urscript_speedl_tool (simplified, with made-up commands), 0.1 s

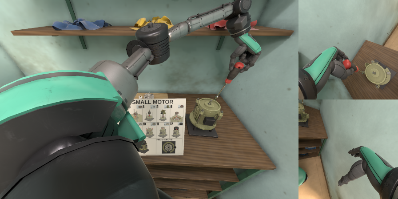R 420 105 -261, 0 100 0, 76 0 66, 96, tips 15 -12 123, 21 106 124, 4 106 125, -13 107 122, -28 104 102. L 384 195 449, -3 100 9, -90 -7 44, 14, tips 16 -27 124, 15 -67 125, 7 -45 63, -10 -43 56, -22 -42 51. Base. Head 57 39. Camera 586, 0 63 77, 100 1 0

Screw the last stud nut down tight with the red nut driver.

right: speedl(in_tool([0.000, 0.000, 0.000, 0.00, 0.00, 0.00]), a=5)
right: rq_move(0)
right: set_thumb([0.000, 0.000, 0.000])
right: set_index([0.000, 0.000, 0.000])
right: set_middle([0.000, 0.000, 0.000])
right: set_ring([0.000, 0.000, 0.000])
right: set_little([0.000, 0.000, 0.000])
left: speedl(in_tool([0.001, -0.002, -0.020, 0.02, 0.04, -0.29]), a=5)
left: rq_move(255)
left: set_thumb([0.000, 0.000, 0.000])
left: set_index([0.000, 0.000, 0.000])
left: set_middle([0.000, 0.000, 0.000])
left: set_ring([0.000, 0.000, 0.000])
left: set_little([0.000, 0.000, 0.000])
set_base([0.000, 0.000, 0.00])
set_head([0.00, 0.00])
